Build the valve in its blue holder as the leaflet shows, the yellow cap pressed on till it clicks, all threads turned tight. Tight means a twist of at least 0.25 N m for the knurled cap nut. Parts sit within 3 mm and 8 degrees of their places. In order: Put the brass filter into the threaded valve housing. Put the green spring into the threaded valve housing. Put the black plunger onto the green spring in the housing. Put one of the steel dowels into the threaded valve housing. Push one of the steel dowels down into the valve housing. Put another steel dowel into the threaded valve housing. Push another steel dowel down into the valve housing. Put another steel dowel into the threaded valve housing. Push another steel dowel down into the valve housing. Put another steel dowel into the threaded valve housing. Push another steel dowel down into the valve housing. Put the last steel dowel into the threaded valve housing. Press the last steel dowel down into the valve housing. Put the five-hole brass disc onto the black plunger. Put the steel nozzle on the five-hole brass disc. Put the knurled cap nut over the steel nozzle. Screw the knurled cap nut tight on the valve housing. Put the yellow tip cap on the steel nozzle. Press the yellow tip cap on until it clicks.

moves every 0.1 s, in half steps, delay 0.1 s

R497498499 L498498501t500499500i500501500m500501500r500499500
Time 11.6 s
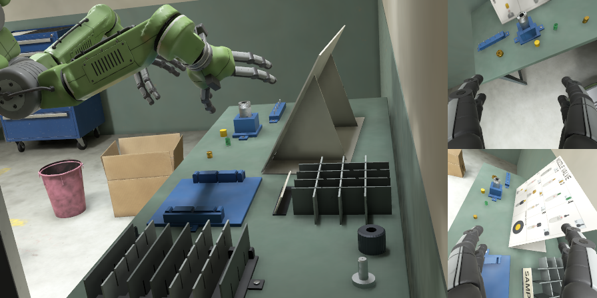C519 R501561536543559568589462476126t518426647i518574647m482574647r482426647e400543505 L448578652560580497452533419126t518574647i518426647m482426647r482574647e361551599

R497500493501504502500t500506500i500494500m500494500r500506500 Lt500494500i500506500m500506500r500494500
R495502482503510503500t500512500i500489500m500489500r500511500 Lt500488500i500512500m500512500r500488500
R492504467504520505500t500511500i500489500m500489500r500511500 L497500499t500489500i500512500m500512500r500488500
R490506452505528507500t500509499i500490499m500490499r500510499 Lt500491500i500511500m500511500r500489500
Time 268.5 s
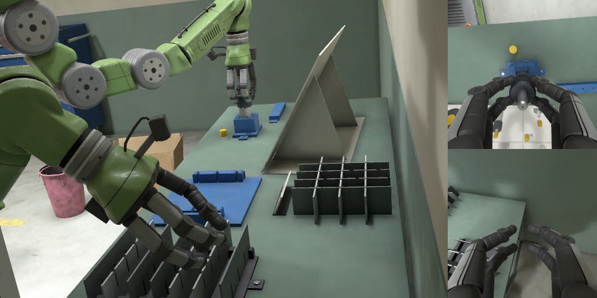C519 R487574394571571499498500400017t518484646i518517646m482517646r482483646e390568435 L503589627500600500532500595021t520518645i518481646m482483646r482519646e445554585

L497496499500540500500
L496496501500568500500
L496496501500552500500i501529486m501528486r501470485
Li501530486m501528486r501471485
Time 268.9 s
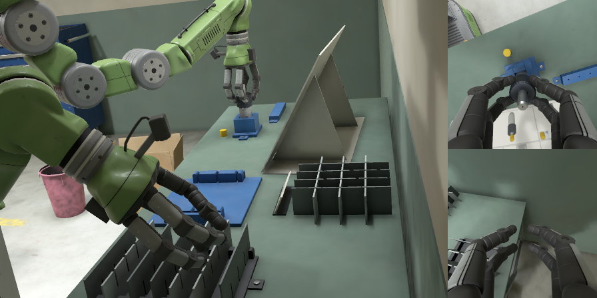C519 R487574394571571499498500400017t518484646i518517646m482517646r482483646e390568435 L503589627500600500559500580021t520517645i518481646m482483646r482518645e445554585

Li501530486m501528486r501471485
Li501530485m501528486r501471485
Lt498487494i501523490m501522490r501477490
Lt499495498i500508497m500508497r500492497
Lt500501500i500499500m500499500r500501500
Lm500499500r500501500
Lt499502500i500499500m500499500r500501500
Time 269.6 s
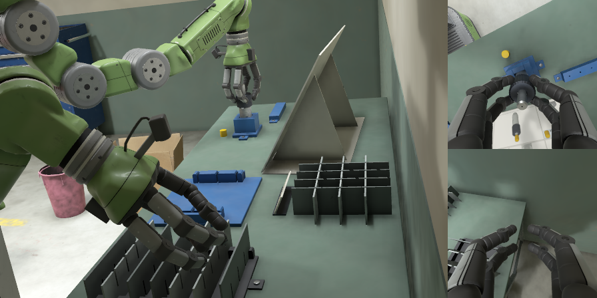C519 R488574394571571499498500400017t518484646i518517646m482517646r482483646e390568435 L504589627500600500562500578024t521518645i518478646m482481646r482519646e445554585

Lt499502500m500499500r500502500
Lt499506500i500496500m500494500r500505500
Lt499508501i500495500m500492500r500507501
L497498499t499506501m500492500r500505501
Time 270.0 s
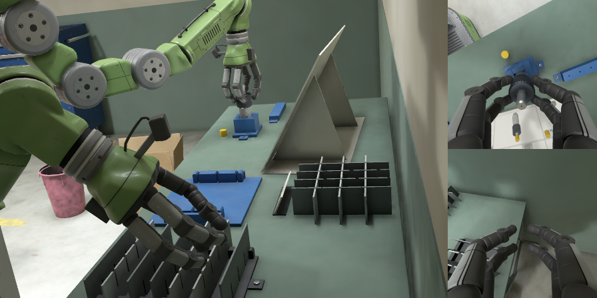C519 R487574394571571499499500400017t518484646i518517646m482517646r482483646e390568435 L503589627500600500563500578031t520523646i518476646m482477646r482523646e445554585

Li500498500m500496500
L499498496500492500500t499500500m500499500
L497498497500456500500m500501500
L497498499500416500500
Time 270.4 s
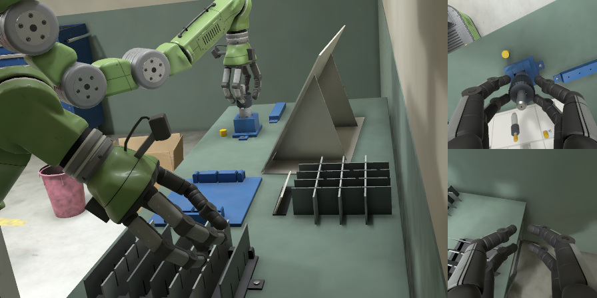C519 R488573394571571499499500400017t518484646i518517646m482517646r482483646e390568435 L503589627500600500557500582039t519527646i518472646m482472646r482526647e445554585

L497496499502396499500
L497498499502394499500
L497498499500396500500
L497498499499394498500
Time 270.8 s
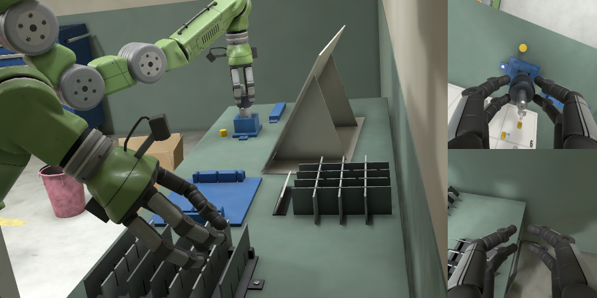C519 R487573394571571499498500400017t518484646i518517646m482517646r482483646e390568435 L503589627500600500484500599038t518527646i518472646m482473646r482526647e444550584

L497498499499394498500
L497498497500394500500
L497496499500394500500
L497496499500394500500e500484500
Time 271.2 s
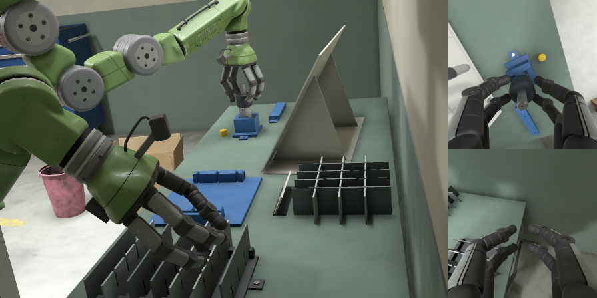C519 R487573394571571499498500400017t518484646i518517646m482517646r482483646e390568435 L503589627500600500418500557038t518527646i518472646m482473646r482526647e442545583

L497498499500394500500
L497498499500394500500e499494496
L497498499500394500500e499502498
L497496499500394500500e501504497
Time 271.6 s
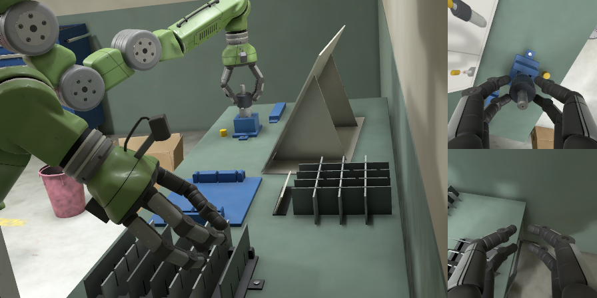C519 R487574394571571499498500400017t518484646i518517646m482517646r482483646e390568435 L503589627500600500402500479038t518527646i518472646m482473646r482526647e442541583

L499496498499394498500
L499498498499394498500
L497498499500394500500
L497496499500394500500
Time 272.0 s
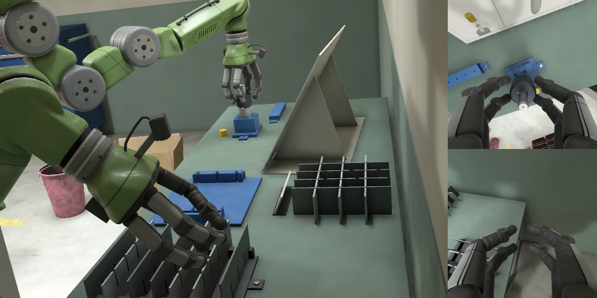C519 R487573394571571499498500400017t518484646i518517646m482517646r482483646e390568435 L504589627500600499447500415038t518527646i518472646m482473646r482526647e442539583

L497496497502394499500
L497498497502394499500
L497500499500394500500
L497498499500402500500
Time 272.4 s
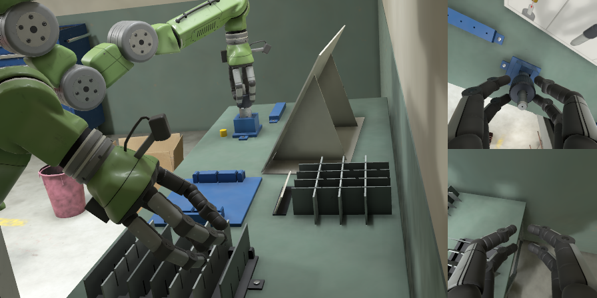C519 R487573394571571499498500400017t518484646i518517646m482517646r482483646e390568435 L503589627500600500525500403038t518527646i518472646m482473646r482526647e441536582

L497498499500438500500
hold
hold
hold
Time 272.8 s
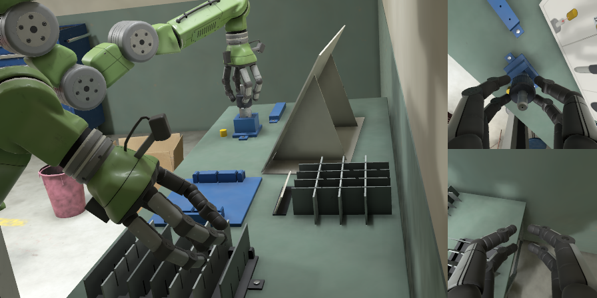C519 R487573394571571499498500400017t518484646i518517646m482517646r482483646e390568435 L503589627500600500559500419038t518527646i518472646m482473646r482526647e441536582

L497478499i500501500r500499500e503498501
L497458499501502497500t500495499i500509498m500508498r500491498
L495450498502510489500t500499500i500502500m500502500r500498500
L492450495504518481500t500497499i500505499m500505499r500494498
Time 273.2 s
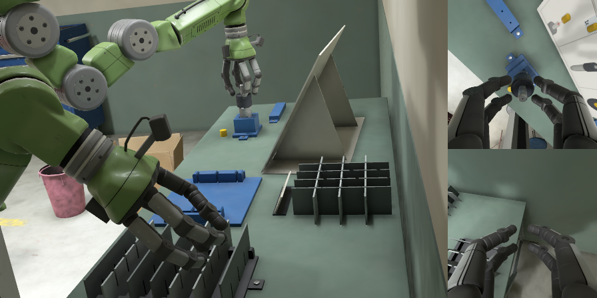C519 R488574394571571499499499400017t518484646i518517646m482517646r482483646e390568435 L504583627502600501558499418032t518525646i518476646m482476646r482522646e441535582

L481454496506522476500t500488497i500516496m500516496r500484495
L471458498507524474500t500498500i500503500m500503500r500497500
L460472501505524474500t500492498i500512497m500512497r500490497
L455488500506524476500t500507502i500490503m500491503r500511503
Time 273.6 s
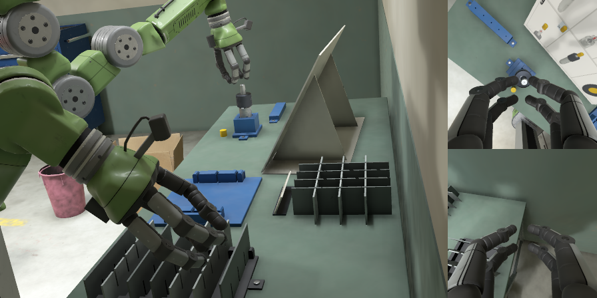C519 R487573394571571499498500400017t518484646i518517646m482517646r482483646e390568435 L500574627521598503542494410018t518518645i518485644m482484644r482514644e432538579

L455506500506526476500t500505502i500491502
L461522500506524476500
L470534499505524474500
L478540498505524474500
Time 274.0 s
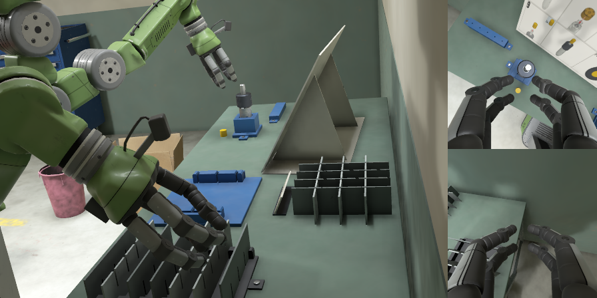C519 R487573394571571499498500400017t518484646i518517646m482517646r482483646e390568435 L491576627539592502523493403030t519523647i518477646m482477647r482523646e420549575

L484544498506524476500
L489544498506526476500
L490546497505526474500
L490546497505524474500
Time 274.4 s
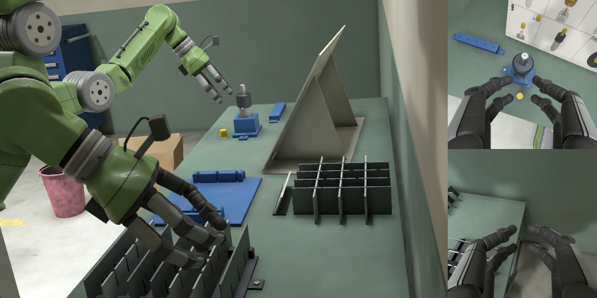C519 R487574394571571499499500400017t518484646i518517646m482517646r482483646e390568435 L489586626556583497503494400031t519523647i518476646m482477647r482524646e411561572

L493542498507522474500
L493540498507520478500
L495538498503514486500
L497532499502506493500
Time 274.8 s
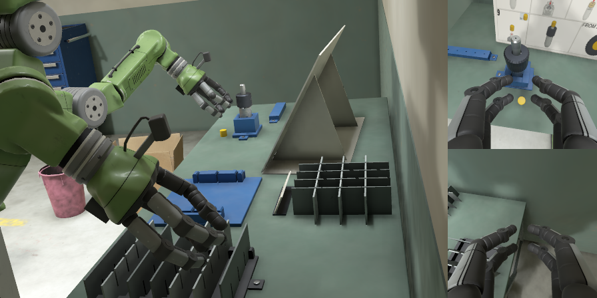C519 R487573394571571499499500400017t518484646i518517646m482517646r482483646e390568435 L488595626568572490486499401031t519523647i518476646m482477647r482524646e406569569

L497518499501502497500
hold
hold
hold
hold
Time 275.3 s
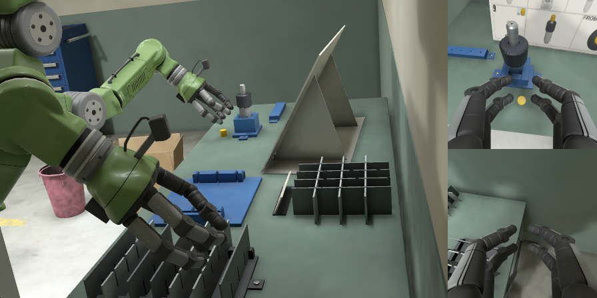C519 R487574394571571499499500400017t518484646i518517646m482517646r482483646e390568435 L488598626570571489485500401031t519523647i518476646m482477647r482524646e405572568

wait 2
L500512500e499494496
L500526500
L498534501
L498534501499500498500
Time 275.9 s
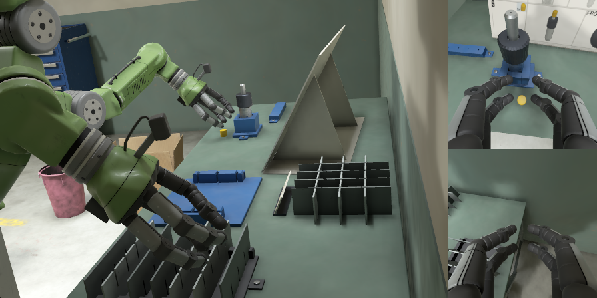C519 R487574394571571499499500400017t518484646i518517646m482517646r482483646e390568435 L488602626570571489484500401031t519523647i518476646m482477647r482524646e405571568

L500526500
L500520500
L497510499
hold
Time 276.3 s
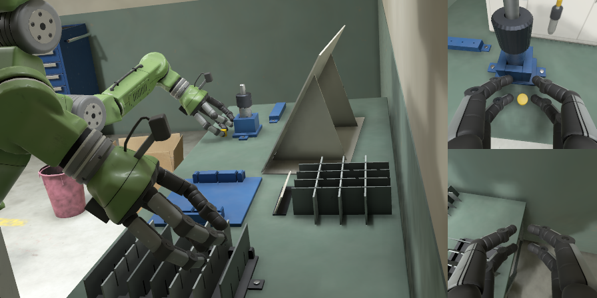C519 R487574394571571499499500400017t518484646i518517646m482517646r482483646e390568435 L489608626570570489484500401031t519523647i518476646m482477647r482524646e405574568

hold
hold
L498498501t500495500i500504500m500505500r500496500
hold
Lt500495500i500504500m500505500r500496500
